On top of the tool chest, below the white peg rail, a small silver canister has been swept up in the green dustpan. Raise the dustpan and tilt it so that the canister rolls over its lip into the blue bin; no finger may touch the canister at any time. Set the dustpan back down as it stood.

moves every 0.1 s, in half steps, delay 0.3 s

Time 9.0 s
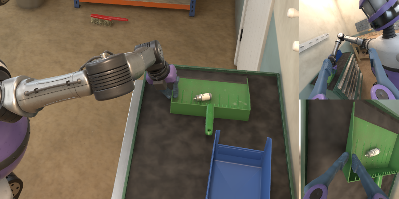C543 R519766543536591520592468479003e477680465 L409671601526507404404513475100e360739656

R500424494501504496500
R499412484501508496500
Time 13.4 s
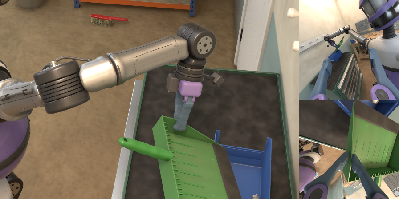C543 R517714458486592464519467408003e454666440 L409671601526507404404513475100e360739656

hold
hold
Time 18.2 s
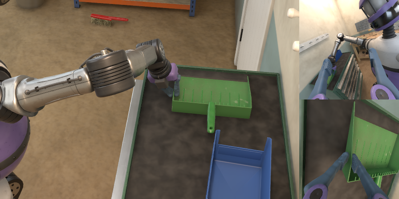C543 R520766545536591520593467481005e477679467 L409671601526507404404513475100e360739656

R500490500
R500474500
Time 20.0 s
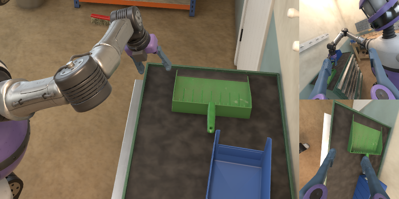C543 R504733536537591521592467481069e464671448 L409671601526507404404513475100e360739656

hold
hold
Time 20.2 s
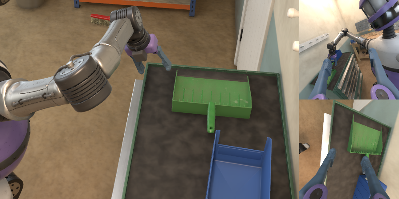C543 R504733536537591521592467481069e464671448 L409671601526507404404513475100e360739656

hold
hold
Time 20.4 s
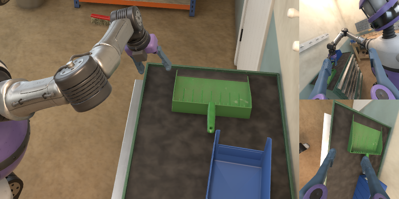C543 R504733536537591521592467481069e464671448 L409671601526507404404513475100e360739656

hold
hold
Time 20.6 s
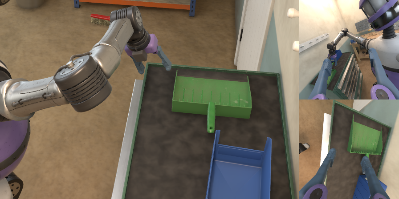C543 R504733536537591521592467481069e464671448 L409671601526507404404513475100e360739656

done
